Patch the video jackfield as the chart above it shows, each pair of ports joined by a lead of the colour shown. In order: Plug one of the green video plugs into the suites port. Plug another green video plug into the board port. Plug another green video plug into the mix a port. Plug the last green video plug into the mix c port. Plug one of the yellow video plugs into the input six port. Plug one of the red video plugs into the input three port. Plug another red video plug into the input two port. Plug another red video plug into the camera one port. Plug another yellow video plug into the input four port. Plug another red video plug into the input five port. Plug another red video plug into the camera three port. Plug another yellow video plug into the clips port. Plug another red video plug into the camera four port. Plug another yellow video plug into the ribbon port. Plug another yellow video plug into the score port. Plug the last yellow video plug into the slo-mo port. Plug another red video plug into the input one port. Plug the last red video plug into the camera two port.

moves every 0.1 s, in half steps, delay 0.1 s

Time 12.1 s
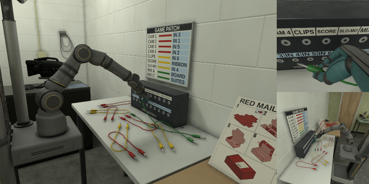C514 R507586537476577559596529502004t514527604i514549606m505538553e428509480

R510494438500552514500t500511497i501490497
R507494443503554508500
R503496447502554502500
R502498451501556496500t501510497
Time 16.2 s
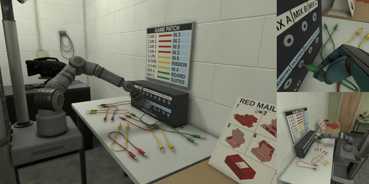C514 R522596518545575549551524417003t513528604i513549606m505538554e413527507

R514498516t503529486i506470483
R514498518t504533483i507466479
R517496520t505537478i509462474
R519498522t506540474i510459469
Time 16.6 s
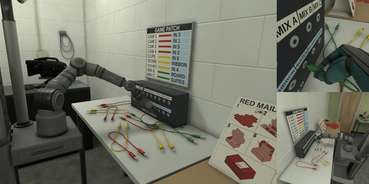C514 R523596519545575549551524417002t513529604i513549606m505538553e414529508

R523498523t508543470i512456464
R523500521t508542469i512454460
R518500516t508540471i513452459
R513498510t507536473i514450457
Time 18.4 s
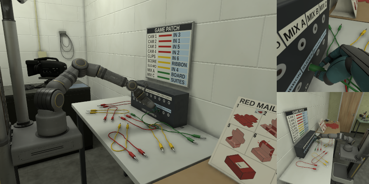C514 R526596520545574550551524418005t512529603i513557606m505538553e416529508

Rt500498499i500506500m500500502
Rt500492501i500504500m500499505
Rt500490501i500500499m500498506
R499486492498494502500t500490502m500499506
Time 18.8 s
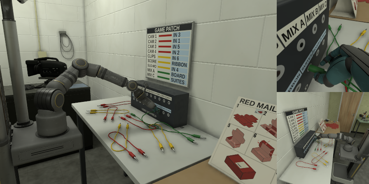C514 R526596520545574549551524418014t512523603i512562606m505536557e417530508

R497458480495484505500t501495501m500500505
R501440462489472509500t501499500i501499500m500501503
R511440444483460512500m500500502
R520454435478450513500t500501500i500499500m500500501
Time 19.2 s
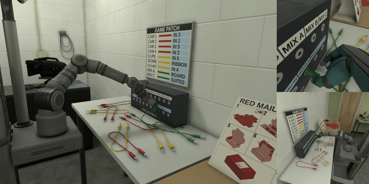C514 R526589515535579551561522424017t513518604i513560605m505536562e418521501

R529466430475444511500
R533476429473440510500e554466422
R535486429473440508500
R537492431472440506500
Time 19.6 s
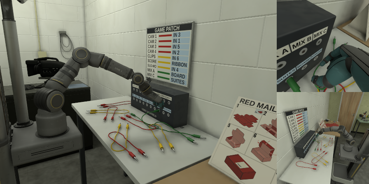C514 R530585504513588546581517444017t513519604i513560605m505536562e427514488

R540496432470440504500
R540500434470442502500
R541502440470442500500
R541504444469442498500
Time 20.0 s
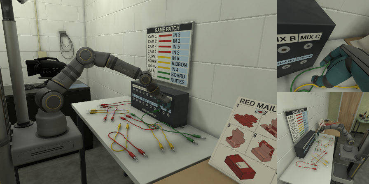C514 R536585492498595532595511472017t513519604i513560605m505536562e436514478

R544504450467442498500
R545504456465444496500
R546506464465444495500
R546506470465446493500
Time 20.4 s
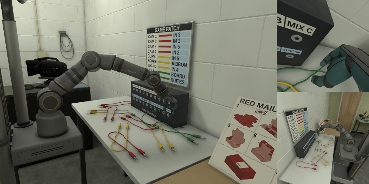C514 R543586484493599511600507503017t513519604i513560605m505536562e444520473

R547508476464446491500
R548508482464448489500
R549508488462448487500
R549510492461448483500
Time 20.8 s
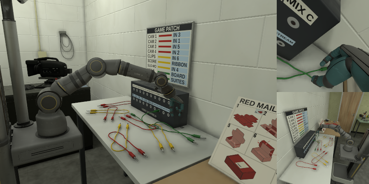C514 R551587480498599489594505532017t513519604i513560605m505536562e451527470

R548514494463448481500
R543518490467450478500
R539522489469448476500
R537526487470448474500
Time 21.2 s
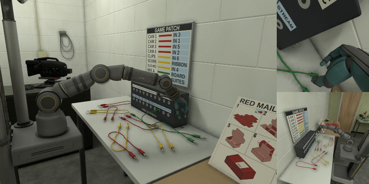C514 R559590478516594471581504558017t513519604i513560605m505536562e455534467

R532530486474448471500
R530534482478448471500
R524536481482450472500
R520534481484454474500
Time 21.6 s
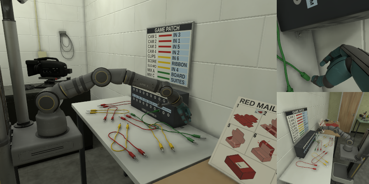C514 R565595475540585467561502579017t513519604i513560605m505536562e457535461

R514532484489460475500
R510524487493468481500
hold
hold
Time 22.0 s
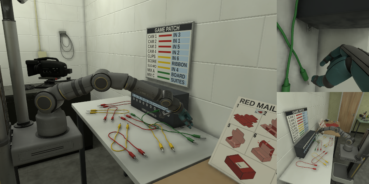C514 R568599473556578472545500589017t513519604i513560605m505536562e458537453

hold
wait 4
R498500502
hold
hold
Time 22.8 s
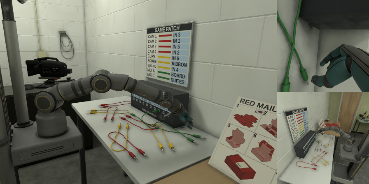C514 R568600473556578473544500590017t513519604i513560605m505536562e458537452

hold
hold
R509514495
R519528489500502500500
R524540487
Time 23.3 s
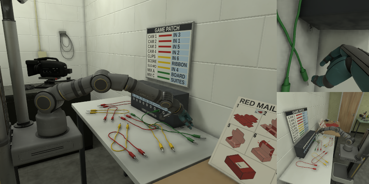C514 R568601473556578473544500590017t513519604i513560605m505536562e459540452

R525542489
R521540489500502500500
R515536492t500502500i500498500
R509530495t500504500i500496500
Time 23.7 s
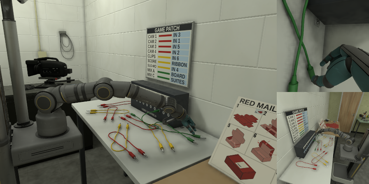C514 R572608471556578472545500589017t513519604i513560605m505536562e461550453

R506524497t500504500
R504516499t500504500i500496500
Rt500504500i500496500
Ri500496500
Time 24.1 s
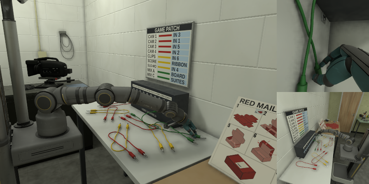C514 R573612470556578472545500589010t512523604i513556605m505536562e462554454

Rt500504500i500496500
Rt501504500i501495500
Rt501504500i501495500
Rt501504500i501494500
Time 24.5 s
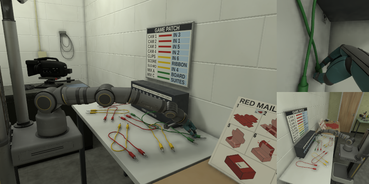C514 R573612470556578472545500589005t512527604i513553606m505536562e462554454

R500502498t501503499i501495498
Rt501511496i502488495m500500498
Rt502518493i504481492m500500497
R498484498500498500500t502520492i503481492
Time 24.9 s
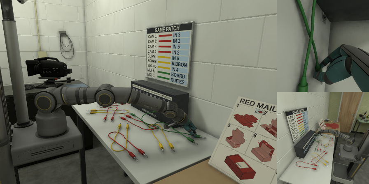C514 R574612470556578472545500589003t513528604i513550605m505536561e462554454

R496458501500492500500i502481492m500500497
R486424504500482500500t503518493m500500497
R471396508500472502500t503513496i502487496
R451390514503462504500t502508498i501492498m500500497
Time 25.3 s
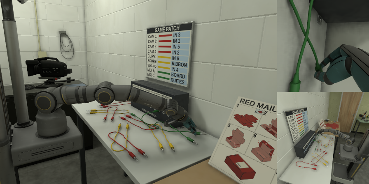C514 R573604471558578475540500592002t512529604i513550605m506536557e461546451

R428402523503456506500t503510497i502490497e465400464
R407424532505452505500t502512496i502487495m500500498e457400461
R390448541505450505500t502514495i502485494m500500498
R381468548503450506500t502516494i503484493m500501498
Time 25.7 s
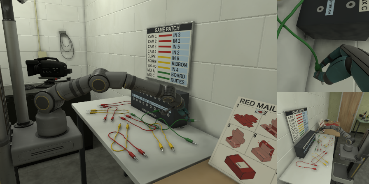C514 R561589475560580491516499599002t513528604i513550605m506537555e454530445

R378480554503450506500t502518493i503482493
R377486561501450504500t502519492i503482492
R378492566502450502500
R382498572502450500500
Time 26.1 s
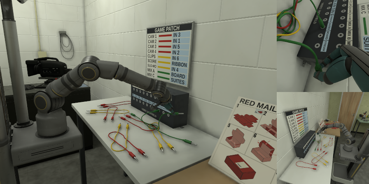C514 R541585485559581509488498599002t513529604i513550605m506537553e446519440

R391508577502450498500
R413522574500454498500
R441540570500458498500
R471552558502466498500t502513496i502487495
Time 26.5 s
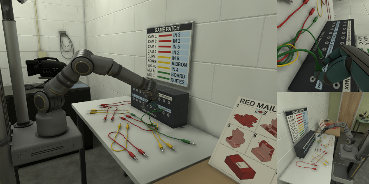C514 R524587497555580525462498592002t513529604i513550605m506537553e443517439

R498556543502474500500t502508498i501492497
R510546527
R508528513500492502500
R505512505i501492498
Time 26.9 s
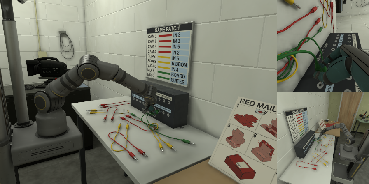C514 R522595505551579533449498586004t513528604i513550605m506537553e449523441

hold
hold
hold
hold
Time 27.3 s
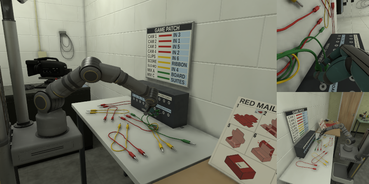C514 R523596505551579533448497585003t513528604i513551605m506537553e450524441

hold
hold
R502498500
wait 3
R502498502500500498500
R504498503502500498500
R507500505
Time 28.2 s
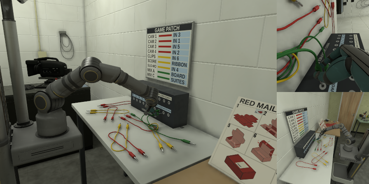C514 R523596505551579533448498585003t513528604i513551605m506537553e450524441

R507500505
R509500507
R509500507
R511500507
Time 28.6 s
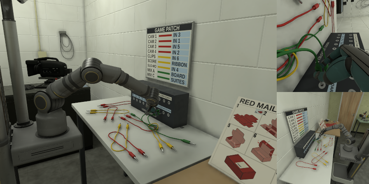C514 R525596506552579534448497585003t513528604i513551605m506537553e451525442

R509500507
R511498505
R511498505
hold
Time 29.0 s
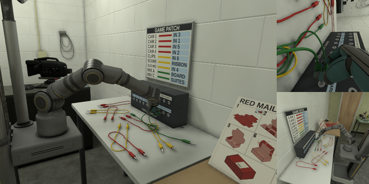C514 R526596507551579534448497585003t513528604i513551605m506537553e452526443

Rt500508497
hold
R500500500
hold
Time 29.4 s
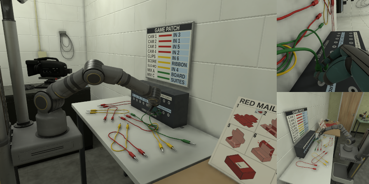C514 R527596508552579534448497585003t512528604i513551605m506537553e452527443

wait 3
R500500500
hold
hold
R504500501t502514495i502485494
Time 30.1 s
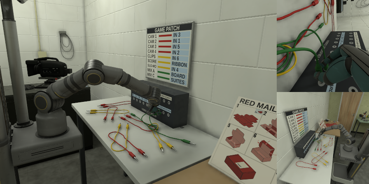C514 R527596508552579534448497585003t512528604i513551605m506537553e452527443

R509500505t503522491i504478490
R513500506t504523490i505477489
R515500506
R519498506t504525489i505475488
